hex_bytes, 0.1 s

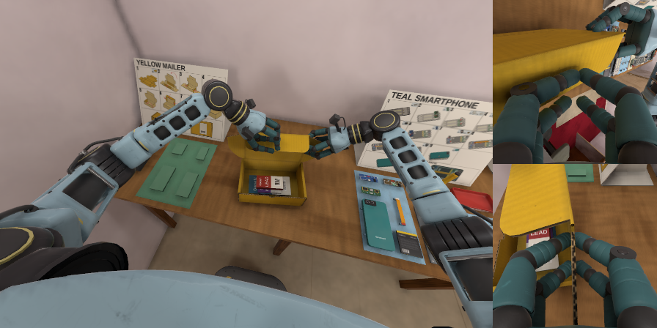R 205 474 404, -80 57 16, 20 1 98, 0, tips 18 -8 131, 19 4 130, -19 6 130, -19 -6 130. L 84 413 365, 70 71 -8, 70 -71 -9, 0, tips 18 11 131, 19 -2 127, -19 -11 131, -19 10 131. Base. Head 12 55. Camera 629, 0 82 57, 100 0 0

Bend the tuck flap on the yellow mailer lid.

800800800800800800FFF8008008008008008008008008008008008008127E481F7FB8187E7F318008008008007EF8108008237F4800800800800800800800800
